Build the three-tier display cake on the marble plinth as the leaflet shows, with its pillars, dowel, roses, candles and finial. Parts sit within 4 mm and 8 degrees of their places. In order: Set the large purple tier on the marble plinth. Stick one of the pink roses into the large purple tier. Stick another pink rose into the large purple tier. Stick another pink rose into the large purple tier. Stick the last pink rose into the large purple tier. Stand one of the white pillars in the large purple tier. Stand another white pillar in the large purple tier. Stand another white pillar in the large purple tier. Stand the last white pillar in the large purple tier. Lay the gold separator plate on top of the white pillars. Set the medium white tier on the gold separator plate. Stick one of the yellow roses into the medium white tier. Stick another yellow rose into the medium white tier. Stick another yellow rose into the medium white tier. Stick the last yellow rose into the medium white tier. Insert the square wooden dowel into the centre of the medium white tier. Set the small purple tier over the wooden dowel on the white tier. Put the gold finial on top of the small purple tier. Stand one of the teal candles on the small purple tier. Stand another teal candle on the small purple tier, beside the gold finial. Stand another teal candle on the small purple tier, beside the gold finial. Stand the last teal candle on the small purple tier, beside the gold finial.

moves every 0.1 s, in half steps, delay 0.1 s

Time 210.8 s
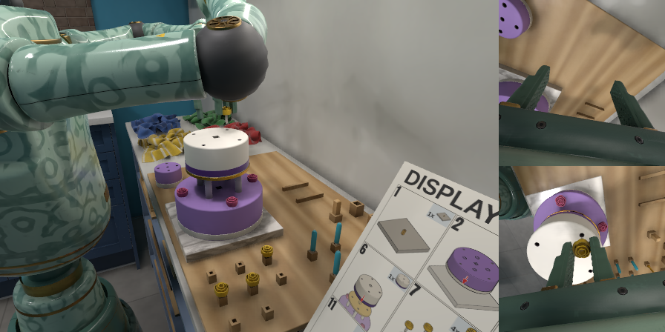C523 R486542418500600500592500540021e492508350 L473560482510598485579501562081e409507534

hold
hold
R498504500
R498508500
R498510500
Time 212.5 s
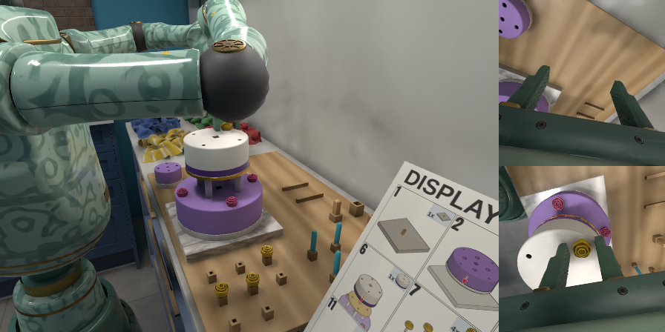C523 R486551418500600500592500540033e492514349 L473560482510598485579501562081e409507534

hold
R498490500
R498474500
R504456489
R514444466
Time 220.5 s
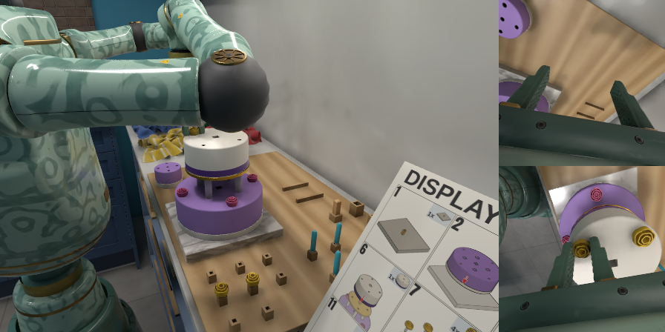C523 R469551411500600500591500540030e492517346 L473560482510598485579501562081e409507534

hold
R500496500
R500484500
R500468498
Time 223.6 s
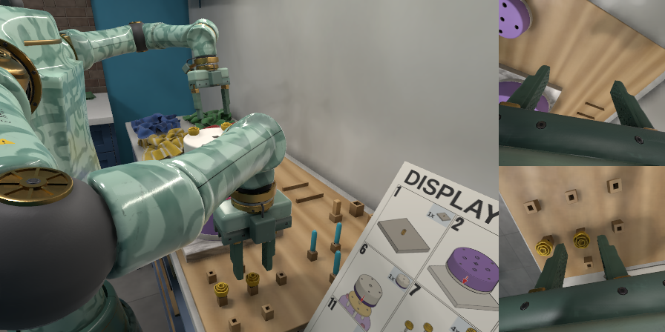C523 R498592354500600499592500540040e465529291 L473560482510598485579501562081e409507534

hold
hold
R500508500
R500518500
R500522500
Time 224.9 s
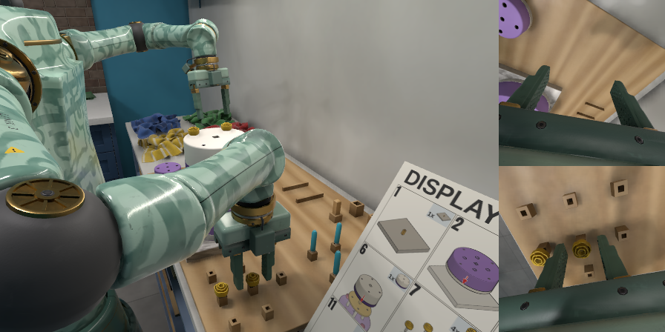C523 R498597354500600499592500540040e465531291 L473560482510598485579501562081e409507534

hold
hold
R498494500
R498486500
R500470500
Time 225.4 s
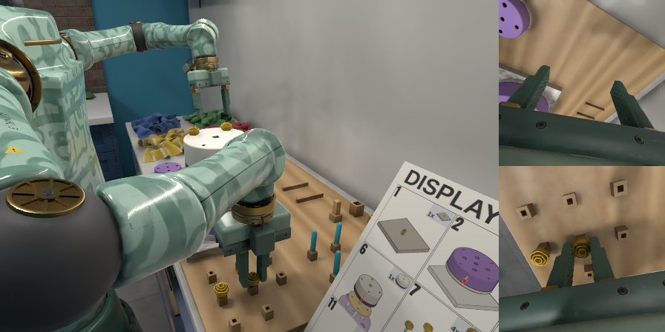C523 R498597354500600499592500540022e465531291 L473560482510598485579501562081e409507534

R500456500
R499440506
R497428518
R495418532
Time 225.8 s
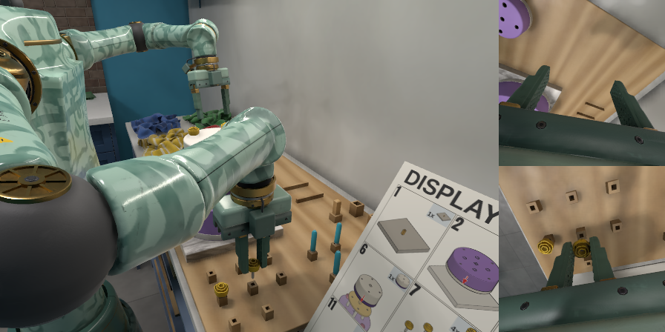C523 R498586355500600500592500540022e466527291 L473560482510598485579501562081e409507534

R494410544
R495408552
R494410558
R491414563
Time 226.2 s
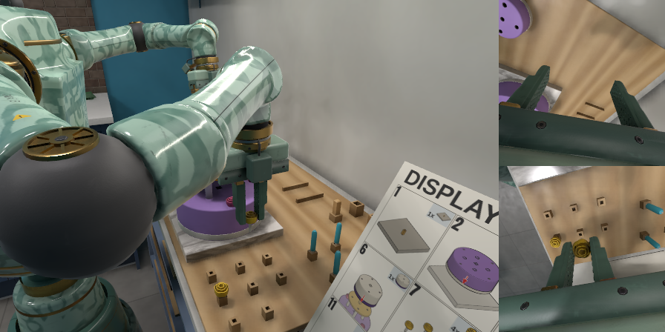C523 R497569363500600500592500540022e472523297 L473560482510598485579501562081e409507534

R490418569
R491424574
R490428580
R488438581
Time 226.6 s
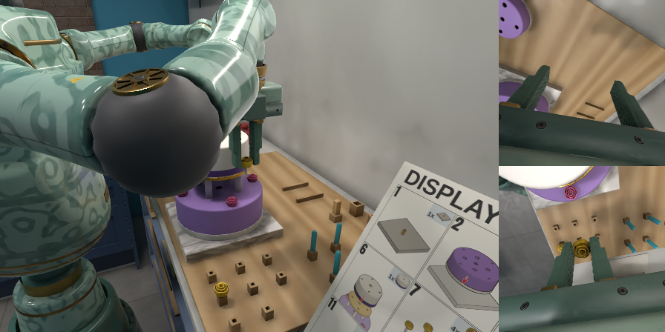C523 R496552378500600500592500540022e482516310 L473560482510598485579501562081e409507534

R488450581
R489468573
R491488561
R494502544
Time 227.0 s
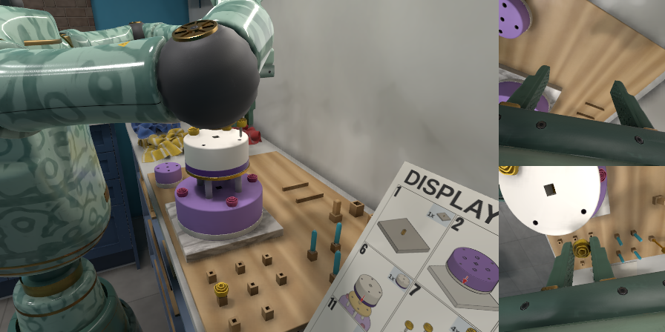C523 R494541395500600499592501540022e489509327 L473560482510598485579501562081e409507534

R496508526
R498508512
hold
hold
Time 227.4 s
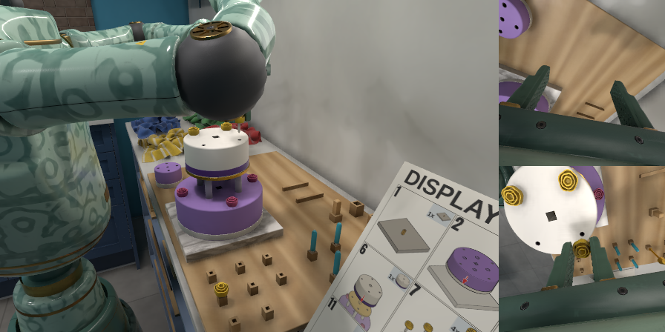C523 R493542402500600500592500540022e491510334 L473560482510598485579501562081e409507534

R498500500
hold
R498504500
R498510500
R500514500
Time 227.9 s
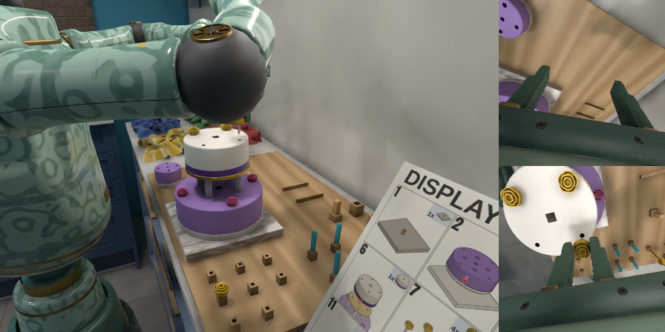C523 R493543402500600500592500540022e491510334 L473560482510598485579501562081e409507534

R500516500
R500516500
R498516500
R498520500
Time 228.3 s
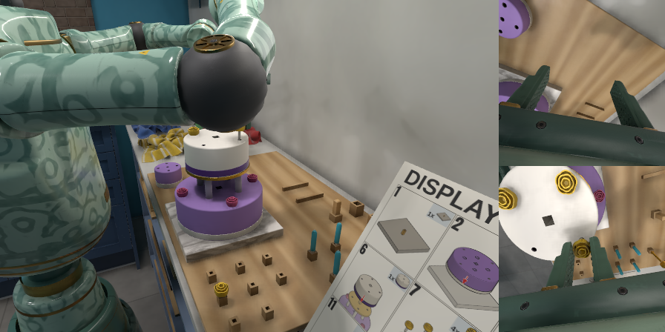C523 R493546402500600500592500540022e491512333 L473560482510598485579501562081e409507534

R498526500
R500522500
R500512500
hold
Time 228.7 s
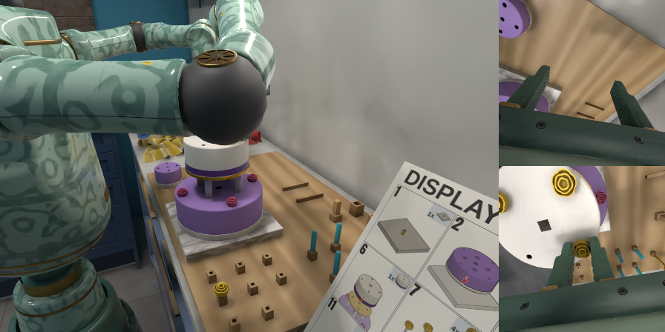C523 R493551402500600500592500540022e491516333 L473560482510598485579501562081e409507534

R498502500
L500500500
R498502500500500502512
hold
R500500500
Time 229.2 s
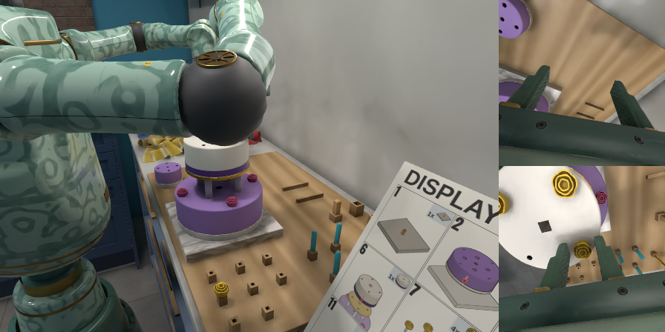C523 R493551402499600500592501540033e491516333 L473560482510598485579501562081e409508534

hold
R500490498
R498474498
R495466481
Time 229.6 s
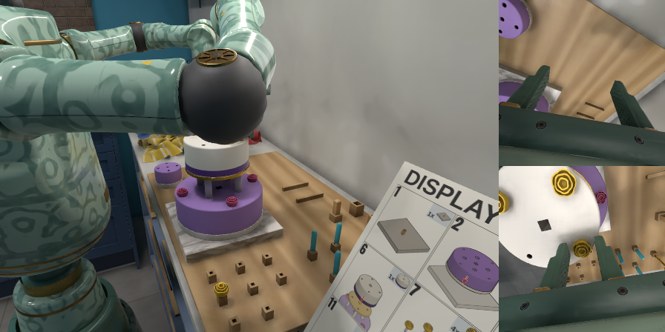C523 R493550402499600500592501540034e491516333 L473560482510598485579501562081e409508534

R493474448
R490496419500500500503
R486524404
R486546404
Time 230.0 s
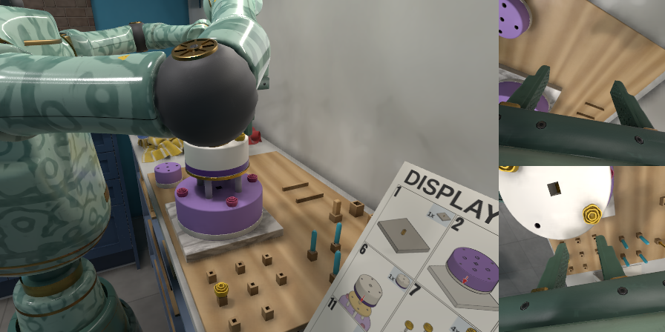C523 R491547389500600500592500540037e488513324 L473560482510598484579501562081e409507534

R487558409
R488564415500500500504
R488572417
R489576423
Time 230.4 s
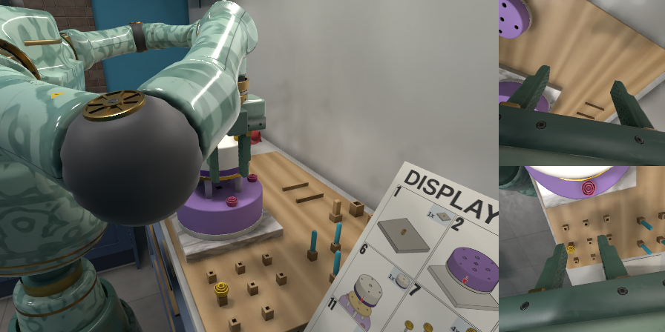C523 R489560370500600500592500540041e477520303 L473560482510598484579501562081e409508535

R490580429498500500500
R491582437
R491582444
R494574454
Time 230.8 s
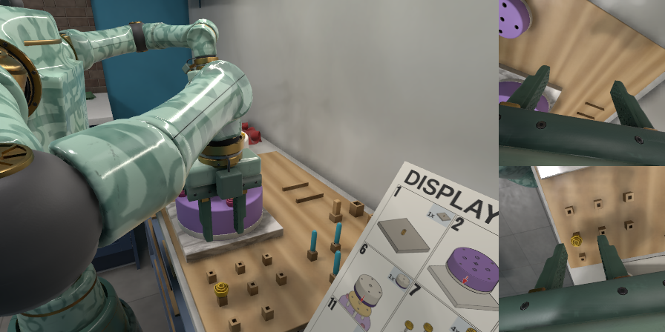C523 R487578355500600499592500540041e464524289 L473560482510598484579501562081e409508535

R494564466
R496548479
R498528489
R499514494
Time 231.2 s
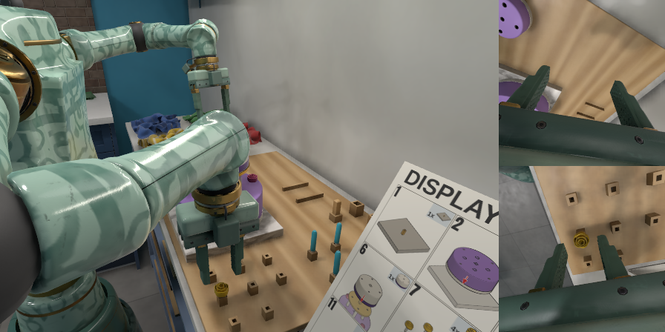C523 R486590349500600499592501540041e457526284 L473560482510598484579501562081e409508534

R498506498
hold
hold
hold
R500506500
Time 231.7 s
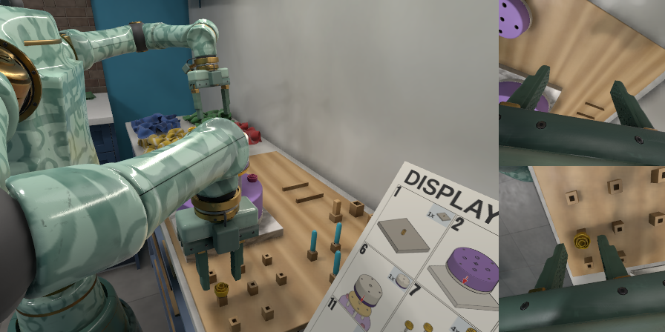C523 R486591348500600499592500540041e456526284 L473560482510598485579501562081e409507534

R500516500
R500520500
R498520500
R500514500
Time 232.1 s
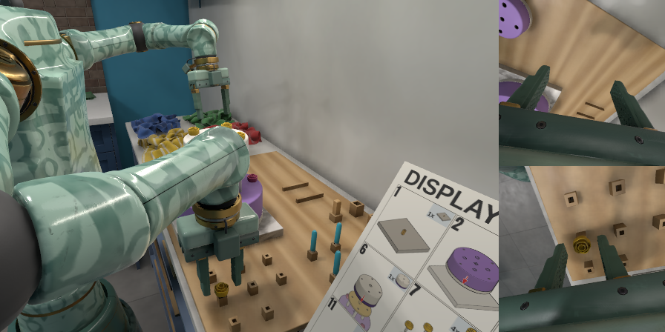C523 R486595348500600499591501540041e457527284 L473560482510598485579501562081e409507534

R500510500
hold
hold
R498498500500500500460
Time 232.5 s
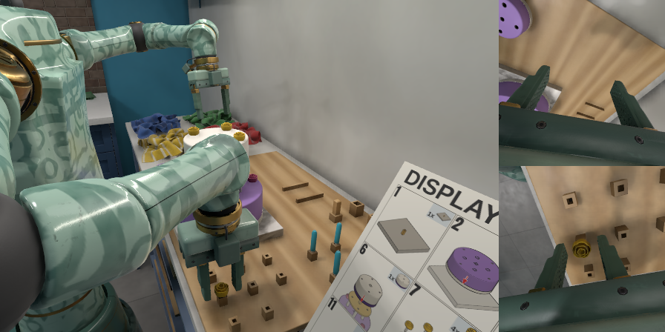C523 R486597348500600499592501540041e457528285 L473560482510598485579501562081e409507534

hold
R500500500
R500500500
R500498500
R500490500
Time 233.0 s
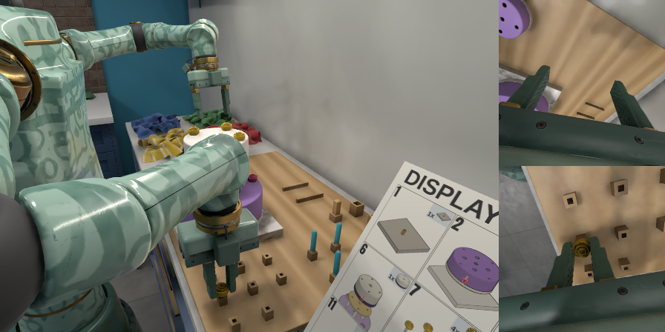C523 R486597348500600499592501540021e457528284 L473560482510598485579501562081e409507534

R498478500
R498462500
R500448502
R497440520
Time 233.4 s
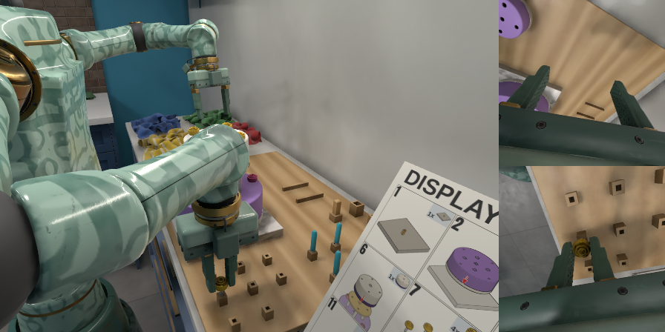C523 R485592348500600499592500540021e456526284 L473560482510598485579501562081e409508534

R491436539e531490520
R489428551e542492528
R488420559
R485418560
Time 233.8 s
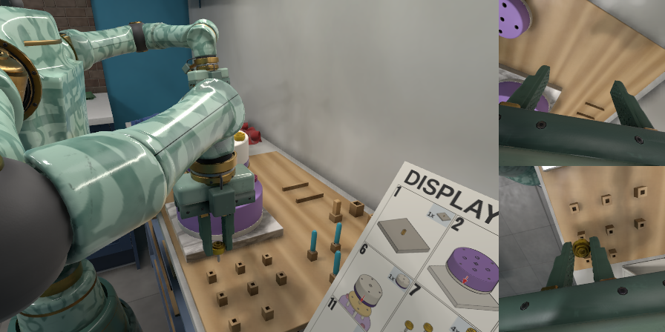C523 R484578355500600499592500540021e462524287 L473560482510598485579501562081e409508534

R485420560
R487420565
R486420567
R484422568
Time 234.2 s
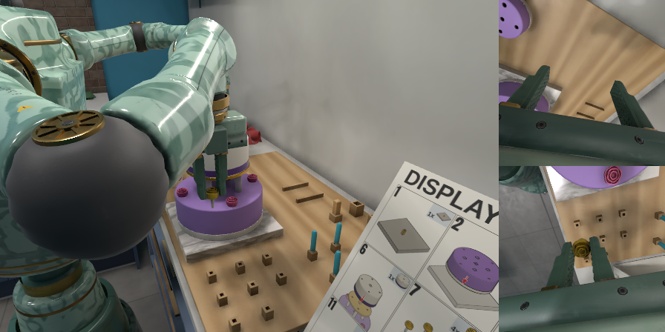C523 R482561369500600499592500540021e474521299 L473560482510598485579501562081e409507534

R484426570
R484436568
R485450564
R486468558
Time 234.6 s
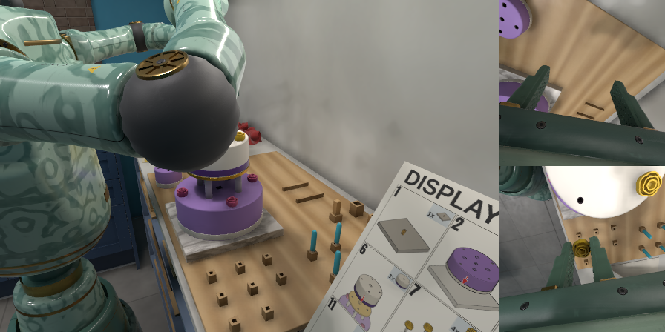C523 R479545383500600499592500540021e485514316 L473560482510598485579501562081e409507534

R490484549
R493498531
R495506515502500500500
R497506506
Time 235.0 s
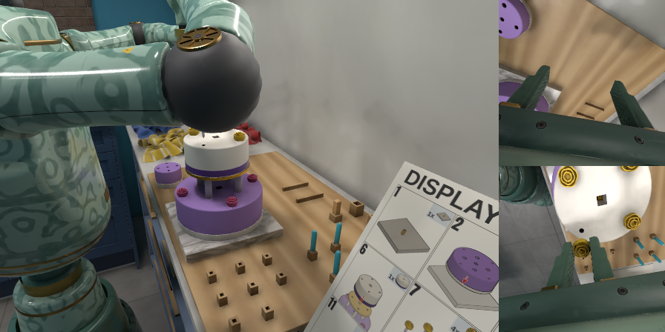C523 R476541394500600499592500540021e489511328 L473560482510598485579501562081e409507534

hold
hold
R500506500
R500512500
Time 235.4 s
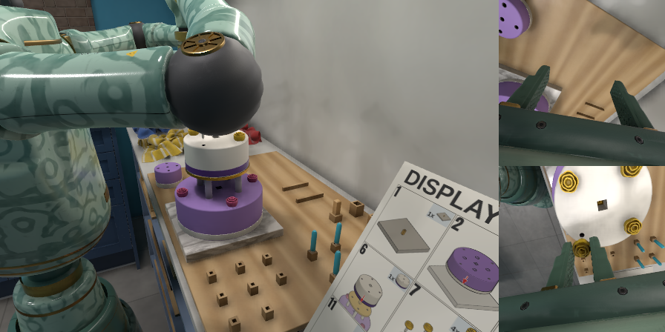C523 R476542394500600500592500540021e490512328 L473560482510598485579501562081e409508534

R500514500
R498512500
R498514500
R498518500
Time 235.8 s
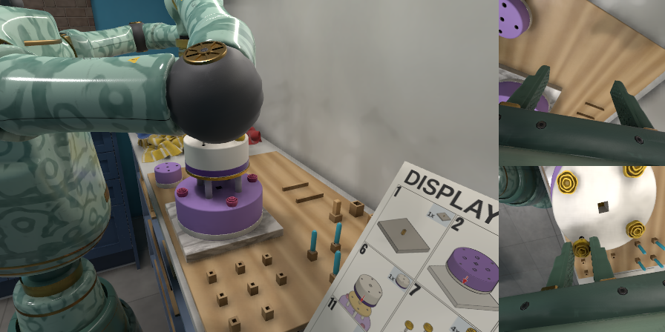C523 R476545395500600500592500540021e490514328 L473560482510598485579501562081e409508535

R500526500
R500530500
R498520498
hold
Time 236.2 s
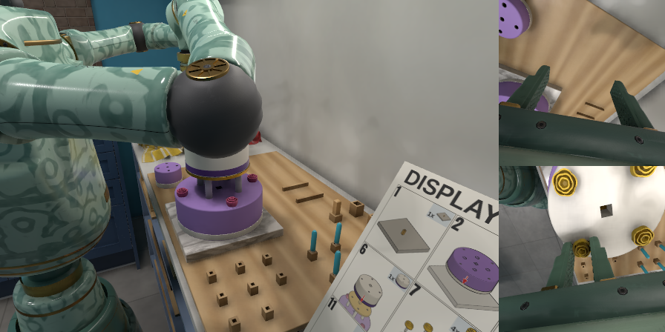C523 R476551394500600500592500540021e489517327 L473560482510598485579501562081e409508535

R500502500
hold
hold
hold
R498502500500500500512
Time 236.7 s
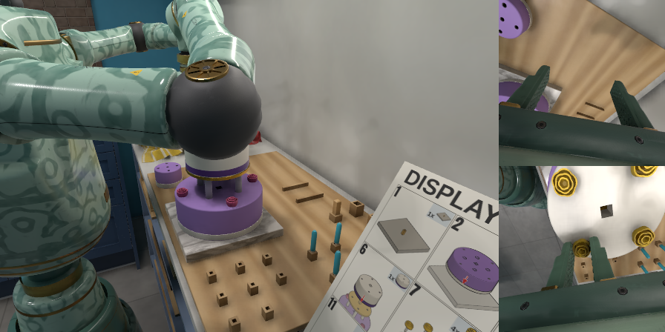C523 R476551394500600500592500540021e489518327 L473560482510598485579501562081e409508534

hold
hold
hold
R500490500
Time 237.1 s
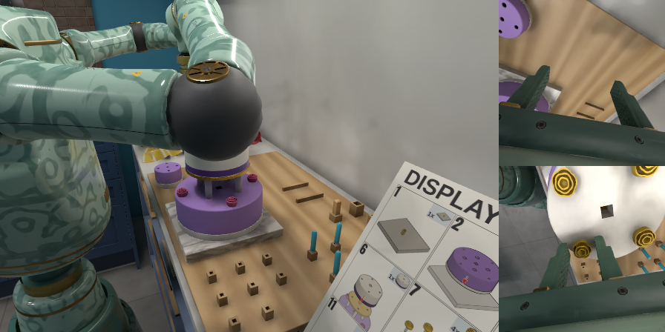C523 R476551394500600500592500540033e489518327 L473560482510598485579501562081e409508534

R500476500
R513466494
R542470483
R569482477
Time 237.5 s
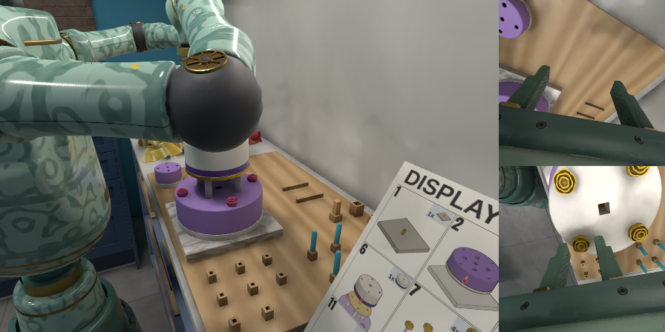C523 R477547394500600500592500540033e489515327 L473560482510598485579501562081e409508534

R589500481
R597512488
R600524499
R596532507
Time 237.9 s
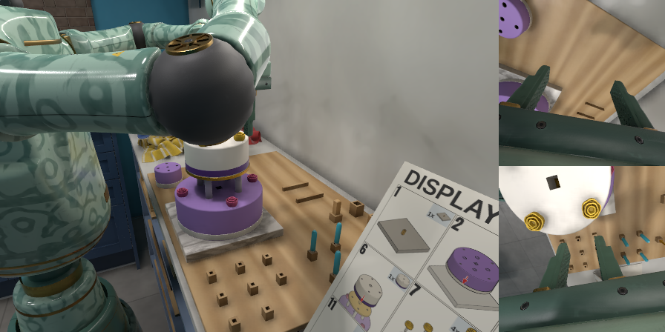C523 R495546390499600500592501540033e488512322 L473560482510598485579501562081e409508535

R593540512
R591544516500500498503
R588550519
R581554522499500496500
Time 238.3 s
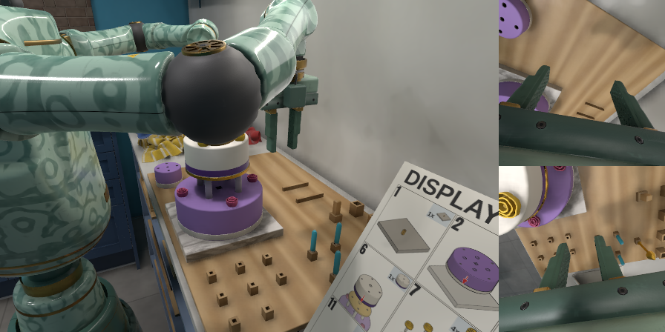C523 R515554392498600500592502540033e489514328 L473560482510598485579501562081e409507534

R579558526
R574564531
R569568534
R563570535
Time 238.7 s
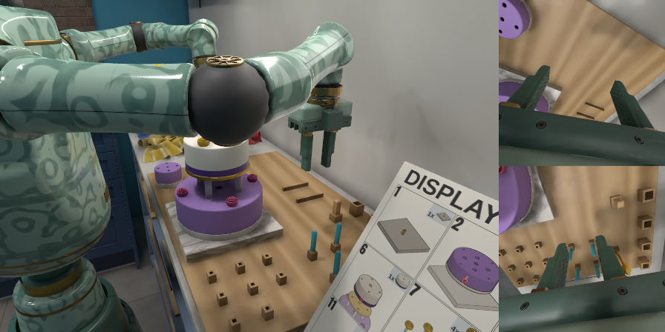C523 R532567398499600499592502540036e492518340 L473560482510598485579501562081e409507534

R553570534
R541566533
R529554529
R518540523
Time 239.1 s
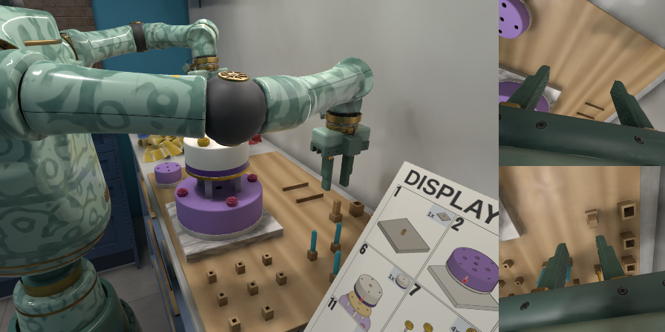C523 R544581405498600499592502540036e492524357 L473560482510598485579501562081e409507534

R509526516
R503516509
hold
R500500500
